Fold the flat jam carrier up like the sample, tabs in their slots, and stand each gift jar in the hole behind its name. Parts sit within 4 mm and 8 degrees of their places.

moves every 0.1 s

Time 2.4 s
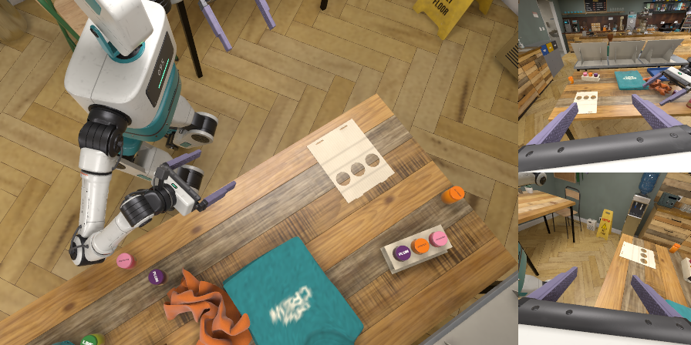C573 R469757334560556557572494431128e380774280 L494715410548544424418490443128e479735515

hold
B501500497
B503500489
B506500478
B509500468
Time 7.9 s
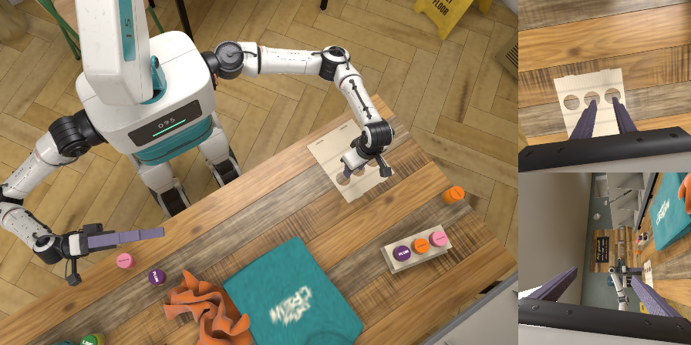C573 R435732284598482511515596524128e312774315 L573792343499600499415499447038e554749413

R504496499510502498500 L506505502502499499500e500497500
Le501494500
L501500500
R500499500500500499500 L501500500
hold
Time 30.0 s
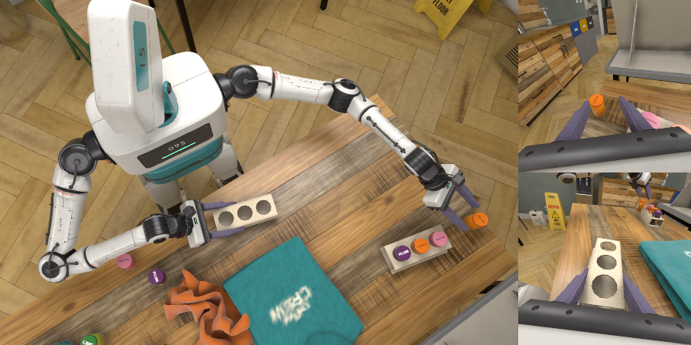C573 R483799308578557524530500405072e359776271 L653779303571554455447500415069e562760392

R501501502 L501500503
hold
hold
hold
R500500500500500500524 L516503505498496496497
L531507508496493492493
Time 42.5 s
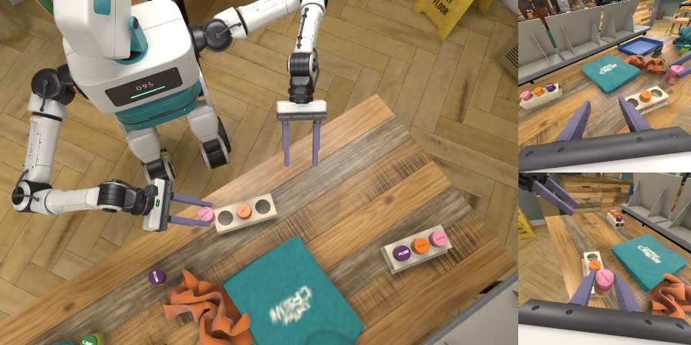C573 R466766304580560497496500400043e343758314 L528756335502557418400500497067e537732464

R517499509500496500500
R507499504 L500500500
R502499501
hold
hold
R513506502500497499500
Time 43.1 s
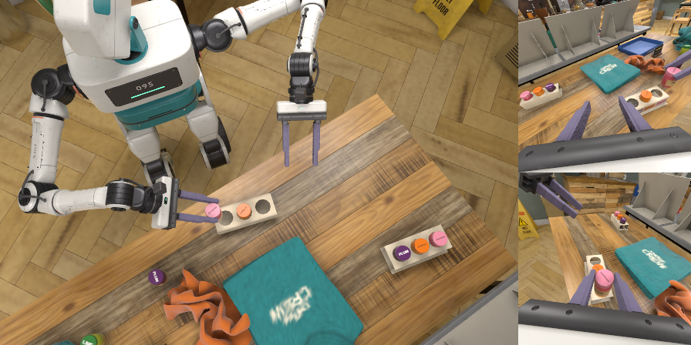C573 R469766305580561499499500400043e348758313 L528756335502557418400500497067e537732464

R523513504500494499500
R517521503500496500500
R506524500
R500524500
R499523500
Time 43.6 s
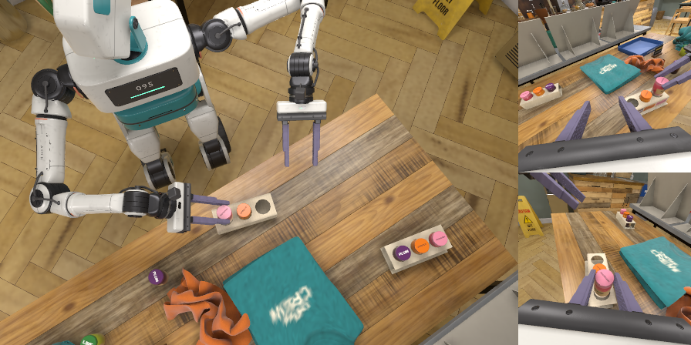C573 R476777306580560503504500400043e353763314 L528756335502557418400500497067e537732464

R500523500
R500522500
R499518500
R499513500
R500506500
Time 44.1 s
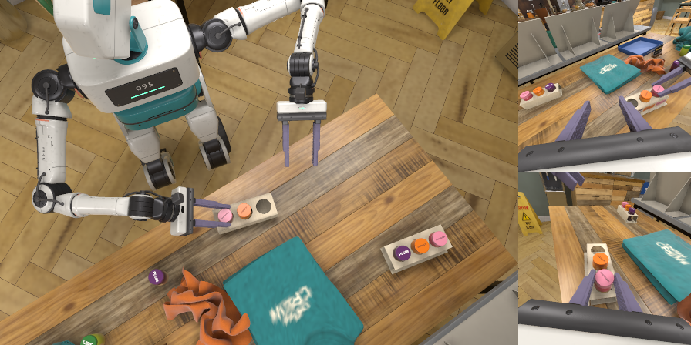C573 R476788306580560503504500400043e351769316 L528756335502557418400500497067e537732464

R500502500
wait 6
R501501500500500500513
hold
hold
hold
hold
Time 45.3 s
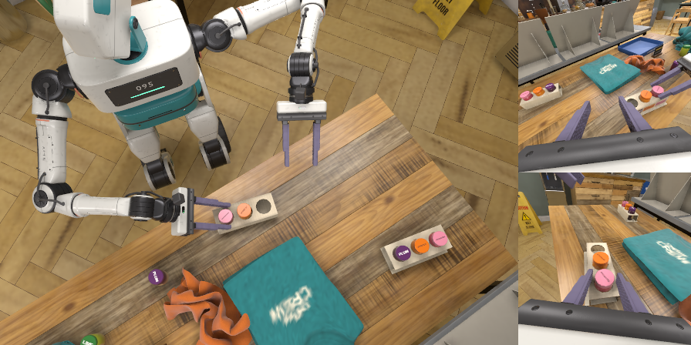C573 R476789306580560504504500400056e351769316 L528756335502557418400500497067e537732464

hold
R493490499
R481472497
R469466491500502500500
R462474481500506500503
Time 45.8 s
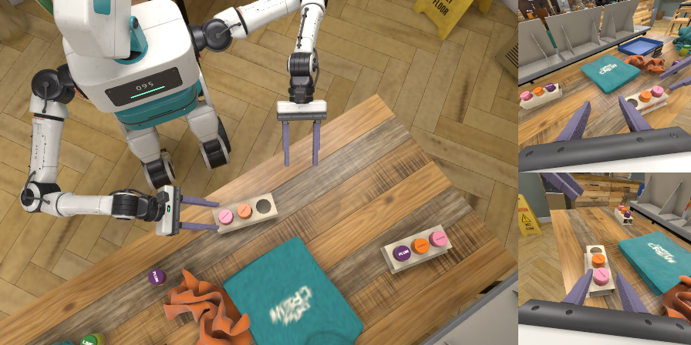C573 R466778303580560501501500400056e345765316 L528756335502557418400500497067e537732464

R460487472500509500504
R460496467500511499500
R460502465500512499507
R459504464500512499500
R459503464500512499500
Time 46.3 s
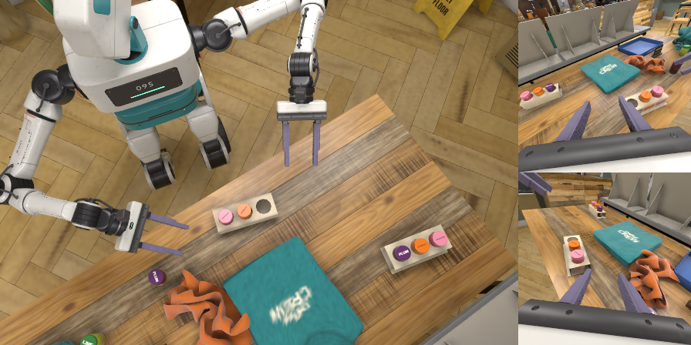C573 R443777285579558483479500402063e325763320 L528756335502557418400500497067e537732464

R459504464500511500500
R461504465500511500504
R462503466499512499500
R467503471499510499500
R474502477500508500500
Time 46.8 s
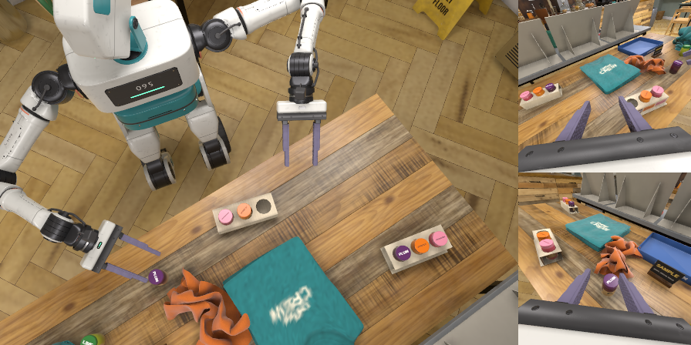C573 R423779267575557467460500408067e312762327 L528755335502557418400500497067e537732464

R483502485500505500500
R492501493
R497500497500501500500
hold
hold
hold
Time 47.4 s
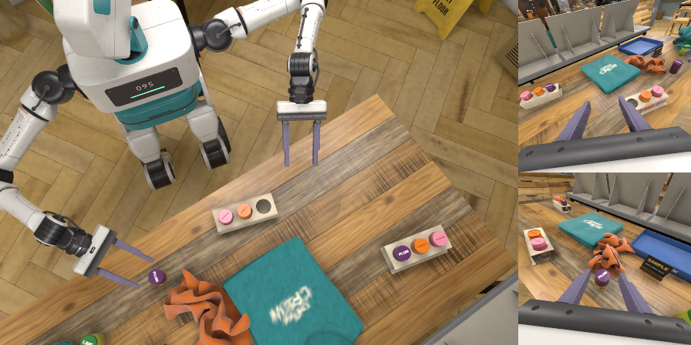C573 R420779264574557465457500410067e310761328 L528756335502557418400500497067e537732464

R510513497500500500496e507503496
R519526493500500500493e514508493
R519525493e515510494
R513518495
R506510498
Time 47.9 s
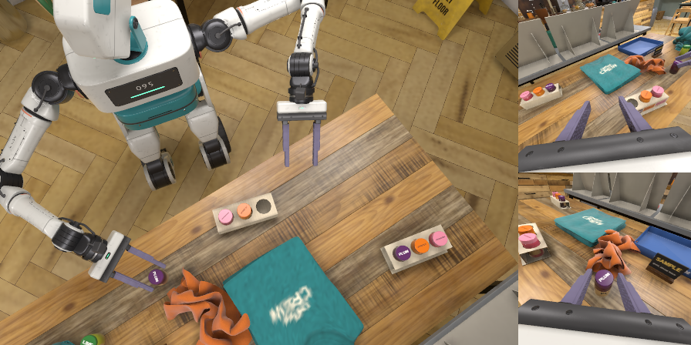C573 R427789261574557465457500410060e316765326 L528755335502557418400500497067e537731464

hold
hold
R500499500500500500473
hold
hold
hold
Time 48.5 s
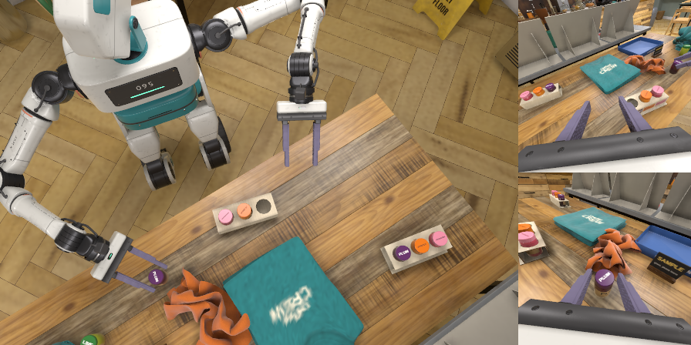C573 R427789261574557465457500410054e316765326 L528756335502557418400500497067e537731464

hold
hold
hold
hold
R496486506
R493470512
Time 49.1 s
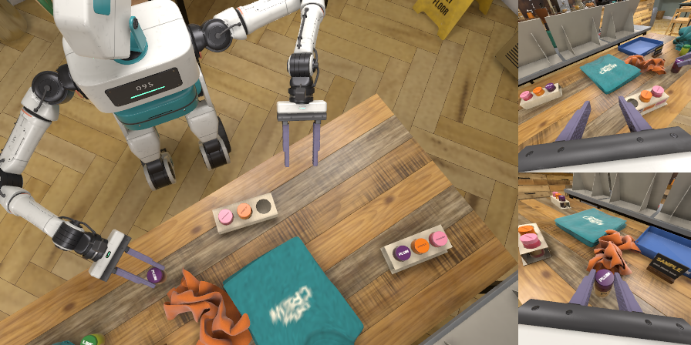C573 R426785263574557465457500410043e315764326 L528756335502557418400500497067e537732464

R494458517
R499456521500498500500
R514464525500495500500
R532475527500492500500
R544486526500490500500
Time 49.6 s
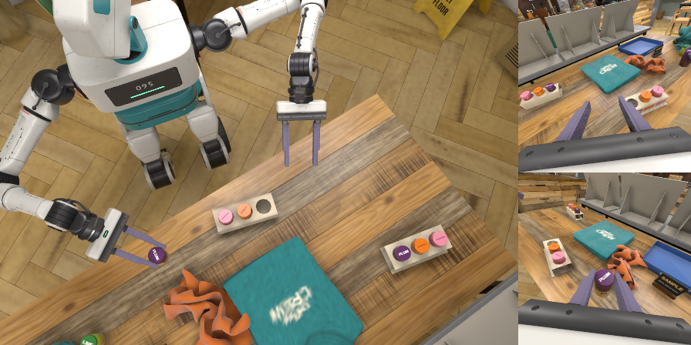C573 R435767276577558472465500406043e317758323 L528756335503557418400500497067e537732464

R549495524500489500500
R550499524500489499500
R549498524500490499500
R548498523500490499500
R547498522500490500500
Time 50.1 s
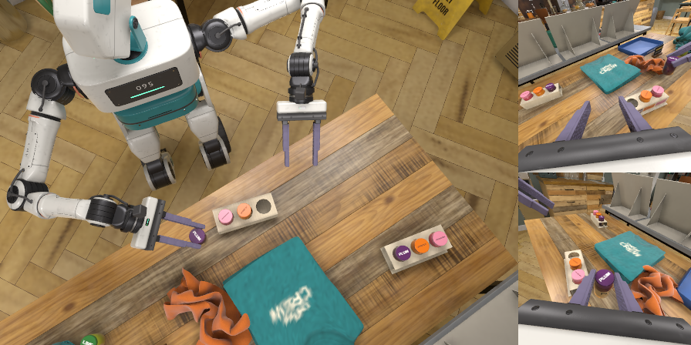C573 R462766289581558488485501401043e339759315 L528756335503557418400500497067e537732464

R539499519499492500500
R529498514499494499500
R516499508
R507499503500499500500
R502499501500499500500
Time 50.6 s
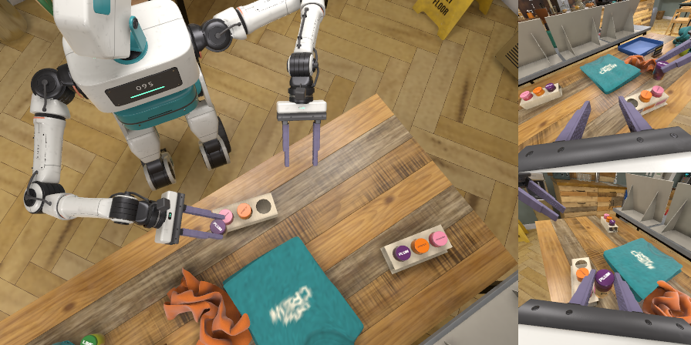C573 R474766294581558494493500400043e352758313 L528756335502557418400500497067e537732464

hold
R500500500
hold
hold
R513500509500498500500
R526500518500496500500
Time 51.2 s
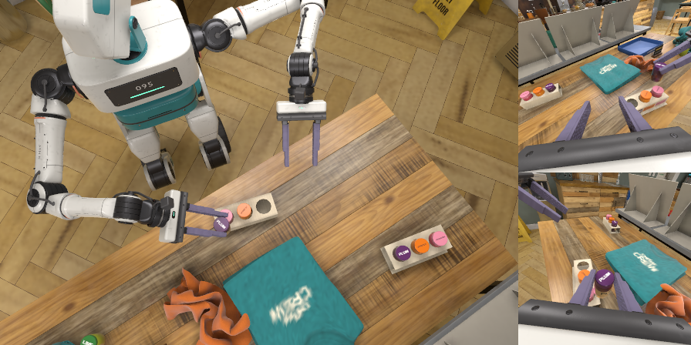C573 R478766297582558497496500400043e354758313 L528755335503557418400500497067e537731464

R535501524500495500500
R537501526500495499500
R539501526500495499500
R539501526500494500500
R536506525500495500500
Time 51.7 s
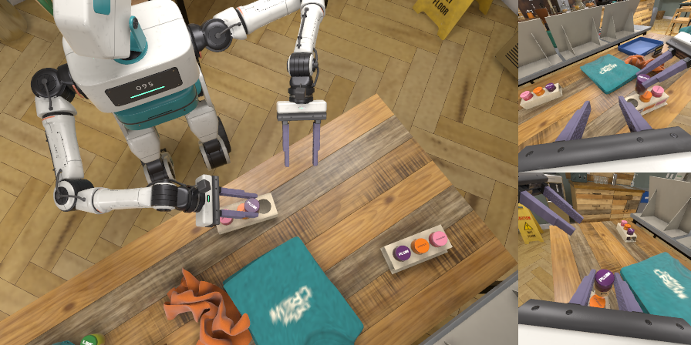C573 R499767311581558506507501400043e373757315 L528756335503557418400500497067e537732464

R530512521500496499500
R517518512500497499500
R505523504
R500524500
R499523500
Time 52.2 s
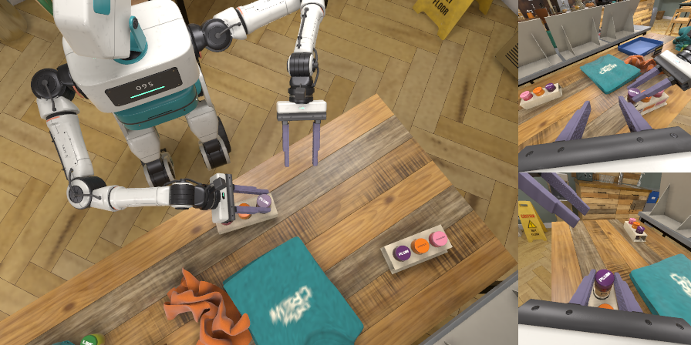C573 R505779315582557508510500400043e379761318 L528756335502557418400500497067e537732464

R500522500
R500522500
R499518500
R499514500
R500507500
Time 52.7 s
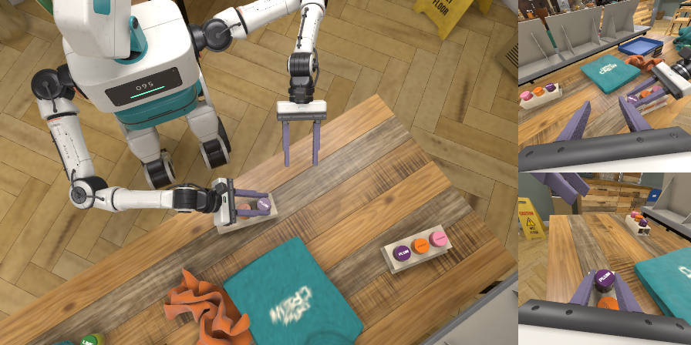C573 R505789315582557508510500400043e377767319 L528756335502557418400500497067e537731464

hold
hold
R500501500500500500513
hold
hold
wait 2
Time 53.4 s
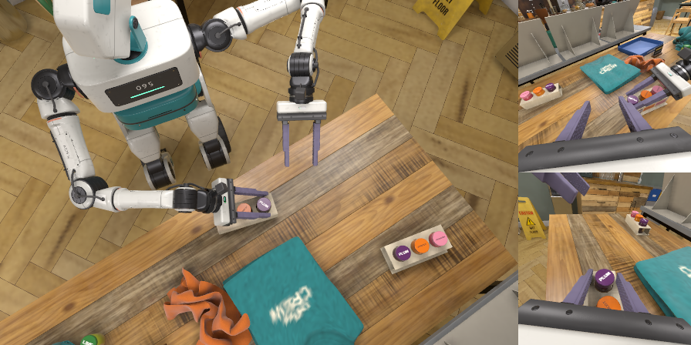C573 R505789315582557508510500400056e377767320 L528756335502557418400500497067e537731464

hold
R494491499
R485475498
R478464499500500500503
R476462502
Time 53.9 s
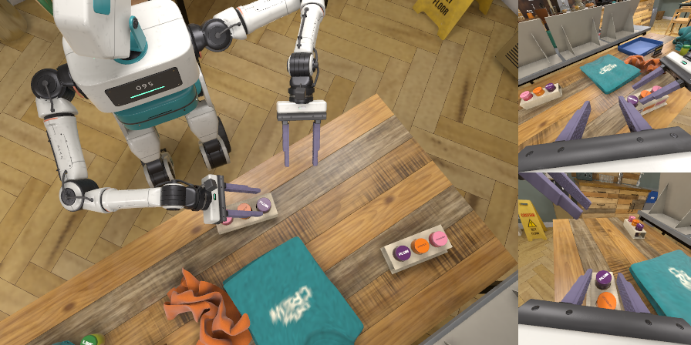C573 R498778315582557508509500400059e373764317 L528756335502557418400500497067e537731464

R477464506500500500506
R479467508
R483473509500500501503
R487478508
R491485505
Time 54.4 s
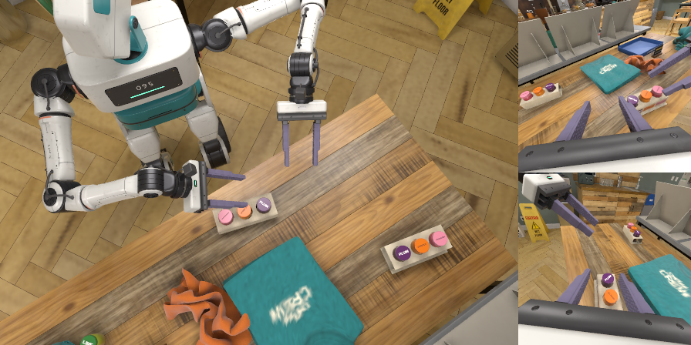C573 R488762319581558507509500400068e366756313 L528756335502557418400500497067e537731464

hold
R500499501
hold
hold
hold
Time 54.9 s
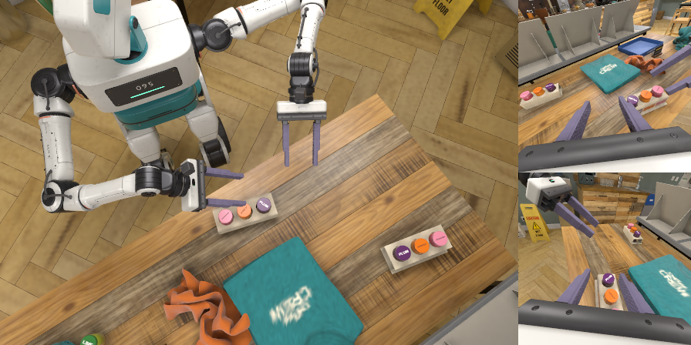C573 R488761319581558507509500400068e365755313 L528756335502557418400500497067e537731464

hold
hold
hold
hold
hold
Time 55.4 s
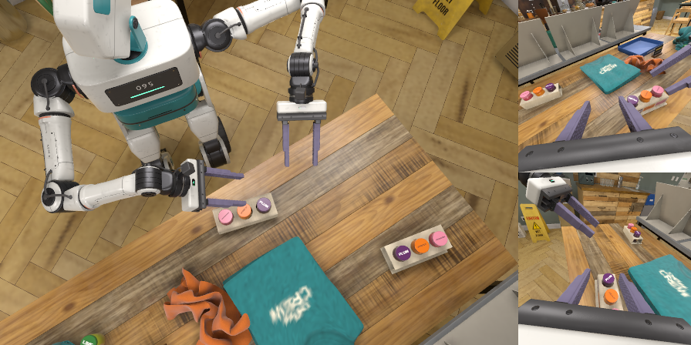C573 R488761319581558507509500400068e365755313 L528756335502557418400500497067e537731464

done
